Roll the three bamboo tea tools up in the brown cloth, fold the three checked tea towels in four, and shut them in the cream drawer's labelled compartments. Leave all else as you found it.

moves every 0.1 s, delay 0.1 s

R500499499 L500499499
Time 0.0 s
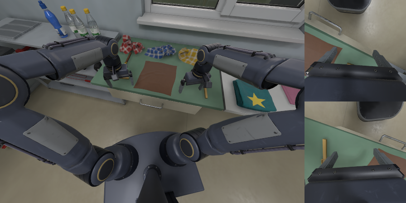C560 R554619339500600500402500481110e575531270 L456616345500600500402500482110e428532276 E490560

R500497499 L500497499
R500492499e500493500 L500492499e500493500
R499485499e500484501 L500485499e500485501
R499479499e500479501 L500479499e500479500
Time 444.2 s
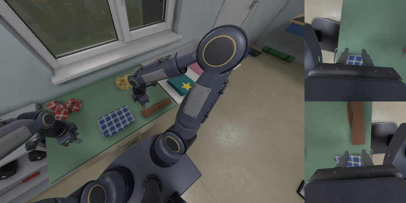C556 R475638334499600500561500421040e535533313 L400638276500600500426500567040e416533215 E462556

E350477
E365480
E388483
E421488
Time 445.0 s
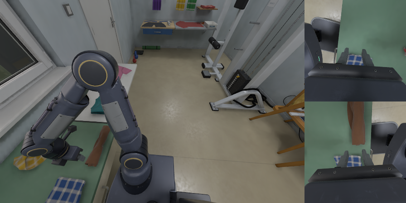C548 R409640280500600500600500493040e465535311 L402640186500600500400500490040e458535157 E414549

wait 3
E502500
E512500
E528501
E550502
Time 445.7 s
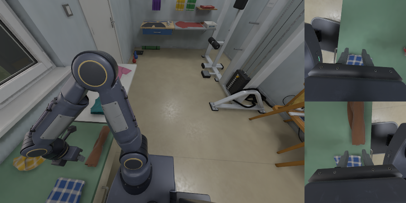C548 R409640281500600500600500492040e465535312 L401640187500600500400500491040e457535157 E415549

E573503
E595503
E616504
E634504
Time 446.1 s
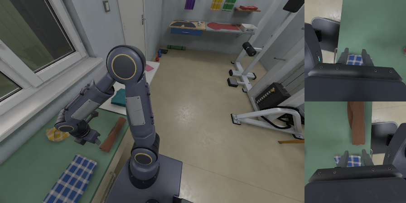C549 R426640304499600500594500465040e488535318 L392640215500600500402500518040e438535172 E431549

E650505
E663505
E674506
E681506
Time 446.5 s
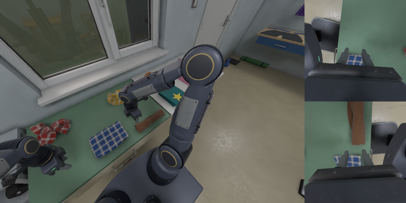C550 R481639334499600500556500417040e540535309 L403639281500600500431500572040e415534219 E466550

E686506
E687506
E683506
E674506
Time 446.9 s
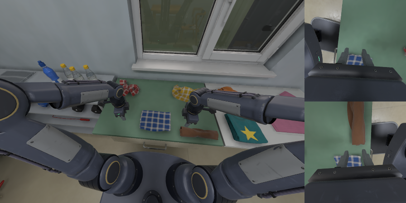C552 R560639317500600500480500402040e583534258 L467639337500600500503500600040e431534285 E512552

E664506
E652505
E636504
E617504
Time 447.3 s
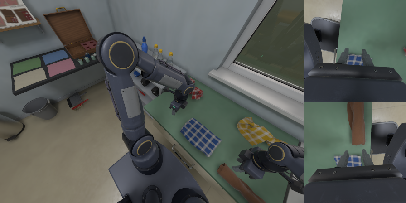C553 R601638256500600501420500441040e578534197 L545638333500600500569500572040e483534318 E554553

E597503
E575503
E551502
hold
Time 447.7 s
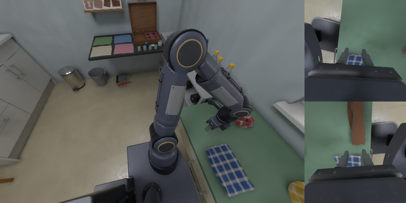C554 R600638209500600500402500483040e554533166 L584638303500600500594500534040e523533317 E580554

hold
hold
hold
hold
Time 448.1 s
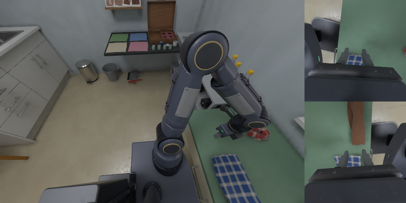C554 R598638200500600500400500492040e547533161 L590638295500600500597500525040e530533315 E586554

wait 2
E498500
E483500
E457500
E425500
E395500
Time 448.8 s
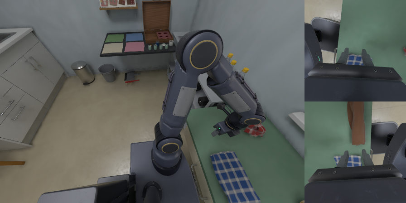C554 R600638206500600500401500486040e552533164 L586638300500600500595500531040e525533317 E582554

E370500
E352500
E343500
E343500
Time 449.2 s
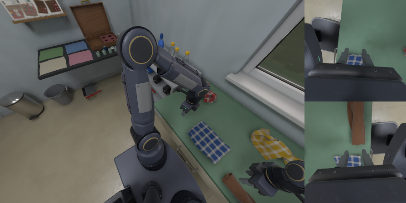C554 R600638259500600501421500439040e579533199 L543638334500600500568500574040e481533318 E553554

E350500
E367500
E392500
E425500
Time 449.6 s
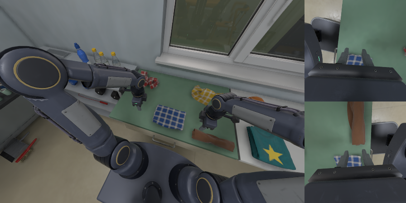C554 R565638314500600500474500403040e584533254 L473638339500600500509500600040e434533289 E515554

E458500
hold
hold
hold
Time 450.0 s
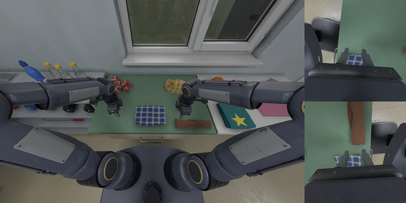C554 R542638328500600500500500400040e576533275 L447638329500600500483500599040e422533271 E500554

hold
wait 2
B499500500
B494500500
B485500500
